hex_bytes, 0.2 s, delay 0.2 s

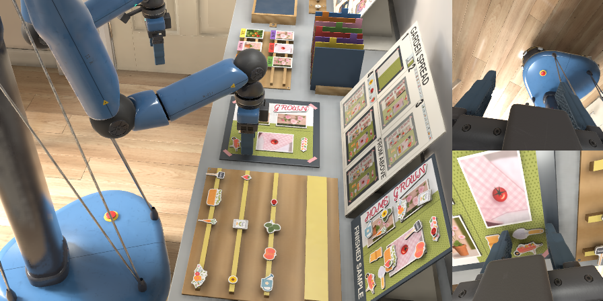R 55 929 1065, 0 100 0, -12 0 -99, 54. L -205 915 1457, 0 100 0, 23 0 -97, 94. Base. Camera 953, 0 67 74, 100 0 0

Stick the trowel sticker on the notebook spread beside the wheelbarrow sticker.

8027FE809800800800AC7800800800800800800000800800800
